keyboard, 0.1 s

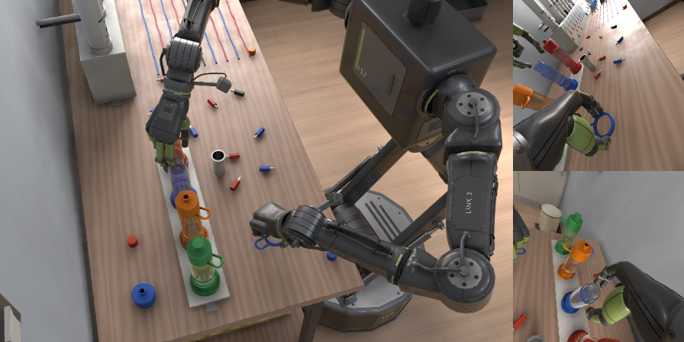R -174 933 724, 2 100 -1, -42 0 -91, 46, tips 15 16 125, 23 77 126, 6 78 125, -10 41 65, -21 39 59. L 45 1071 590, 0 100 -1, 64 -1 -77, 45, tips 15 -16 124, 24 -76 125, 6 -75 125, -10 -41 60, -21 -40 54. Base. Camera 1120, 0 81 58, 100 0 0

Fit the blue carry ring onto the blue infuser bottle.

R> d6 w21 x10 L> a9 r17 w5 q4 x15
